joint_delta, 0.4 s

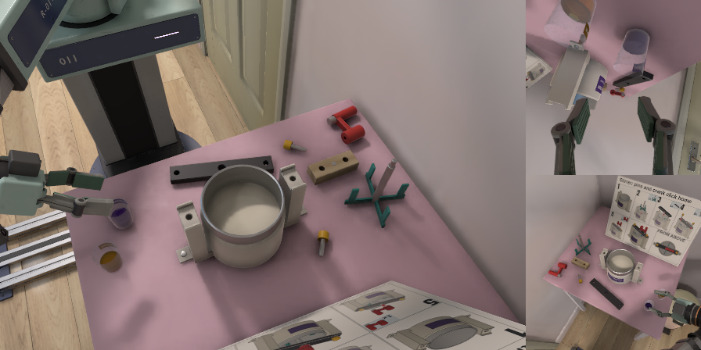R joints 31 87 37 3 52 -107 51, 502 -75 930, 11 81 -57, -94 -9 -31, 58. Torso joints 594. Camera 892 12 1479, -49 24 -84, 41 91 3

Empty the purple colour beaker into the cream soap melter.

R561438494499555520619500
